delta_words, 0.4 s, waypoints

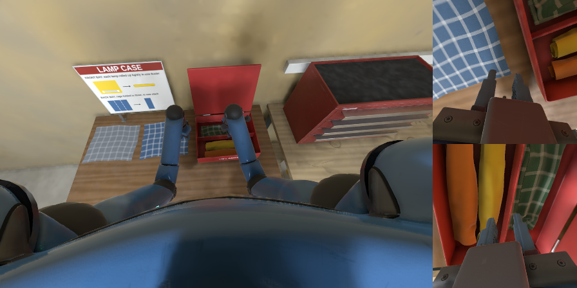R 68 702 432, -1 99 17, -42 -16 89, 30. L -178 712 404, -1 100 4, 90 3 -44, 30. Base. Head -6 63. Camera 834, 0 89 46, 100 0 0

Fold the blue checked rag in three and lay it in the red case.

R left 31 near 30 ccw 8 tipright 1 L left 21 down 22 near 24 tipnear 2 ccw 24 tipright 1 B500500500
